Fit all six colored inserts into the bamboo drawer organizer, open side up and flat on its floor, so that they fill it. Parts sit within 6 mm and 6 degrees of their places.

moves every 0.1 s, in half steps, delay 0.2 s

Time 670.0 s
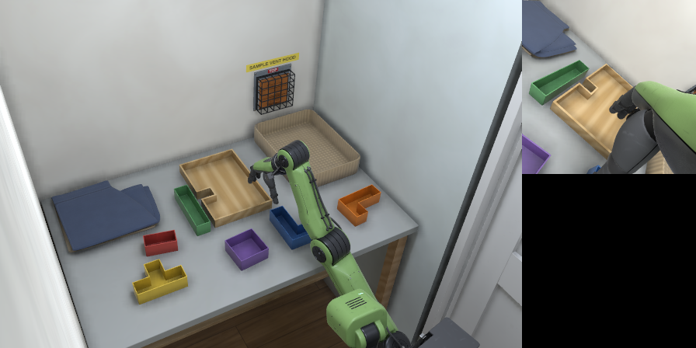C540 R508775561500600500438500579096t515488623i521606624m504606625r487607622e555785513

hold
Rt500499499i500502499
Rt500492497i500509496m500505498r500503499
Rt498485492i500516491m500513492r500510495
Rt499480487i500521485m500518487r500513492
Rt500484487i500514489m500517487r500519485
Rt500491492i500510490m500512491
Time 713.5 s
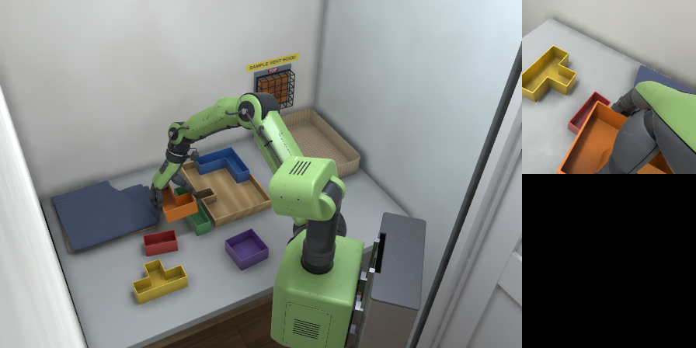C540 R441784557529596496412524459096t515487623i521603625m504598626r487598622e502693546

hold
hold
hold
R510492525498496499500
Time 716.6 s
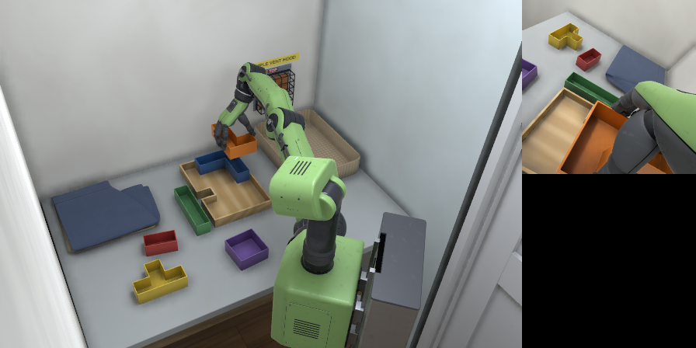C540 R486768613518598496413514452096t515487623i521602626m504598626r487598622e521717564

R500552500e500546500
R498552499e500546500
R500548500e500546500
R500544500e500544500
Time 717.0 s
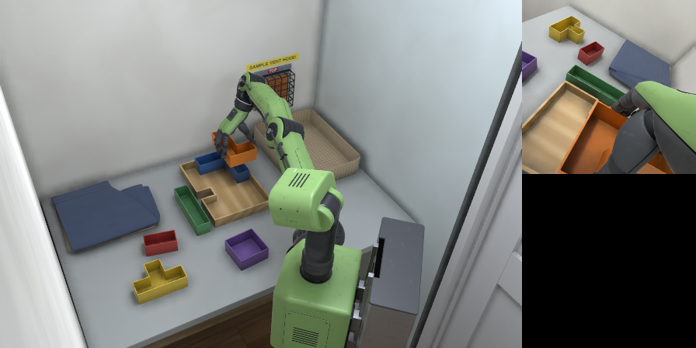C540 R486778613518598496413514452096t515487623i521603625m504598626r487598622e522725564

R500542500e500544500
R500542500e498544499
R500540500e498544499
R498534499e496542499
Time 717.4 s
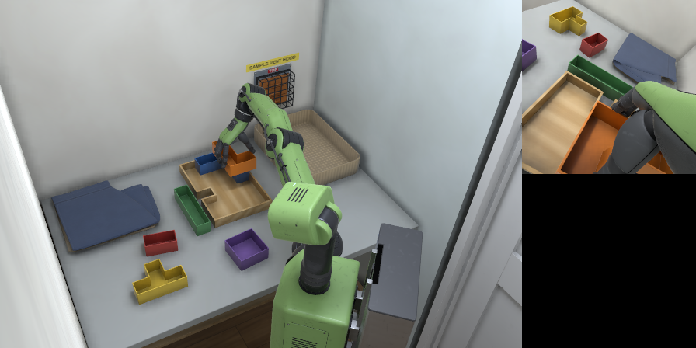C540 R486788613518598496413514452096t515487623i521603625m504598626r487598622e522735564

R498520499e496534499
Re498516499
R501500498
hold
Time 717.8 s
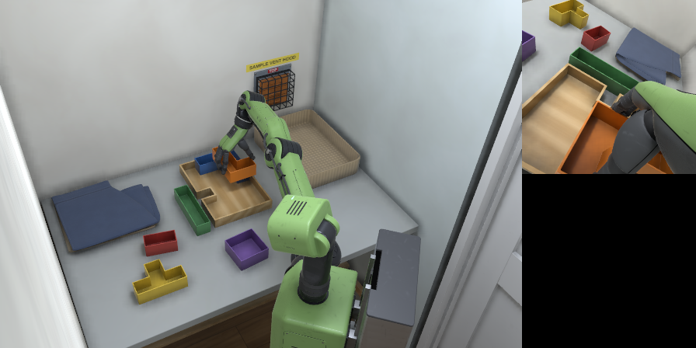C540 R486794613518598496413514452096t515487623i521603625m504598626r487598622e521743564

hold
hold
R499510497
R498520495497500501500t500553502i499482504r501494501
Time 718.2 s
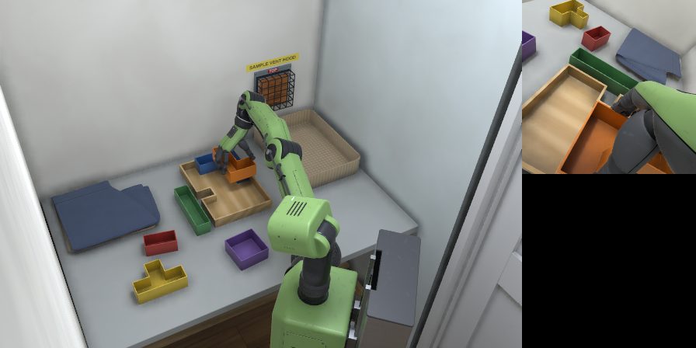C540 R486794613518598496413514452096t515487623i521603625m504598626r487598622e521744564

R500520496
R500514500499500502500
R500510500
R498510499
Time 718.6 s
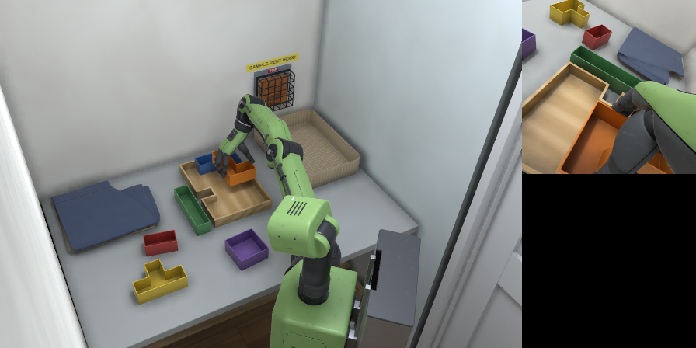C540 R486797613518598495413513452096t515488623i521602625m504599625r487598622e522744564

R498514499
R497518501502500501500
R499514502
R500508500
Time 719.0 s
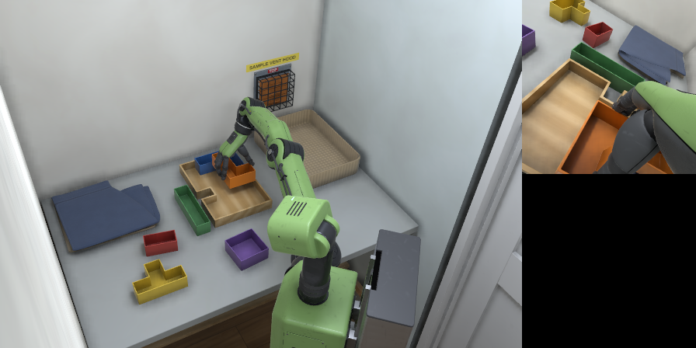C540 R486800613517598495413513452096t515488623i521602625m504599625r487599622e523744564

R501508498
R500514500
R501522503503500499500
R503528503
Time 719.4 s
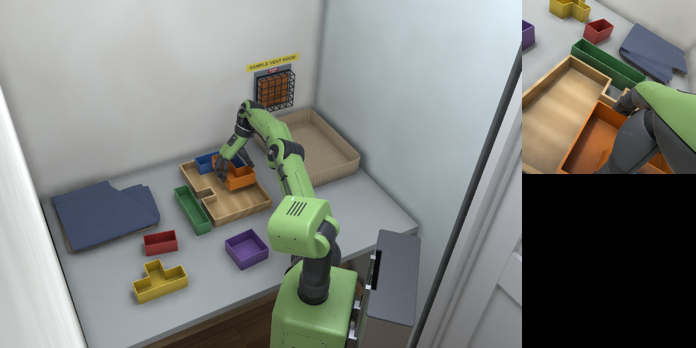C540 R486802613517598495413513452096t515488623i521602625m504599625r487599622e523745564

R504528501503500499500
R502522501
R500514500503500499500
R498506499
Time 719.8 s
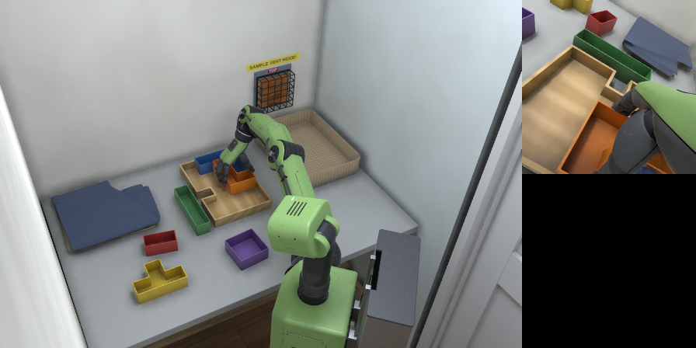C540 R486808613518598497413514452096t515488623i521602625m504599625r487599622e524746565

R498502499
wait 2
Rt499526504i500492502m500492500r500497501
Rt499500500i499500500m500499500r499500500
Rt500499500i500501500m500502500r500502500
Rt500498499i500502499m500503500r500503500
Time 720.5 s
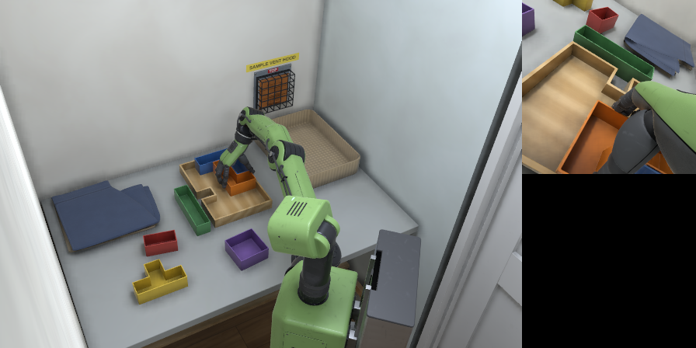C540 R486809613518598498413515452096t515488623i521603625m504599625r487599622e524746565

Rt500498499i500504498m500504500r500504500
Rt500495497i500507496m500510498r500510497
Rt500495497i500509495m500510497r500510497
Rt500499499i500510494
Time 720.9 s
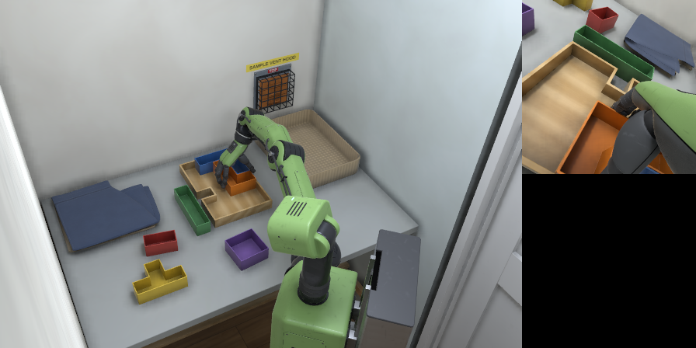C540 R486809613518598498413515452096t515484622i521604625m504602625r487602622e524746565

Rt501502501i500505497
Ri500500499
hold
Rt499500500
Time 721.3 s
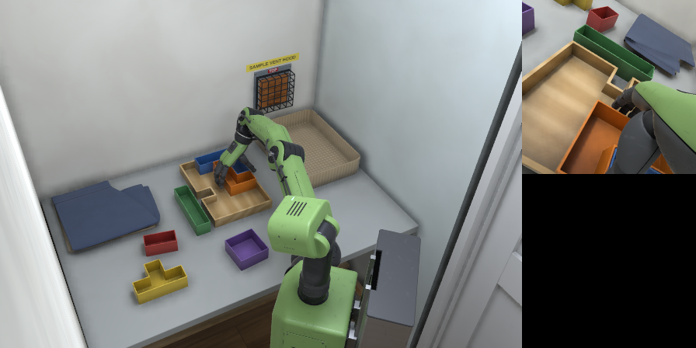C540 R486809613518598498413515452096t516482620i521613620m504612623r487612619e524746565

R500486500t499511504i500492504m500491503r500490502
R498464499498500499500t499513504i500489505m500488503r500487502
R488448482496488500500t500511503i500489503m500489502
R467446453492466503500t500507501i500491501m500489500r500489501
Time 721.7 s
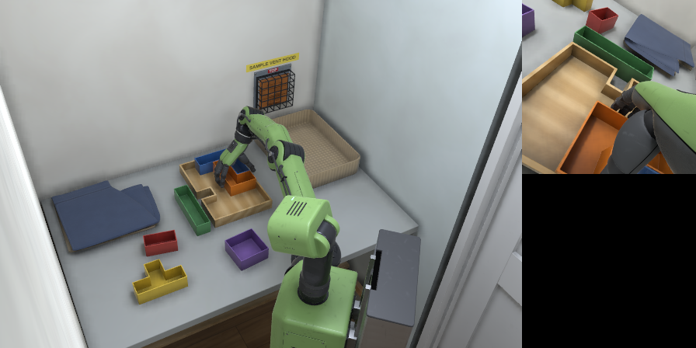C540 R486808614519598497413515452096t515487623i521608623m504607624r487606621e523746565

R448460424489446506500t500502500i500488500m500488500r500488500
R435480402488432508500t500501500i500489500m500489500r500495500
R433494390488426508500t500505500i500495500m500495500r500496500
R435502387490426509500t500503500m500500501
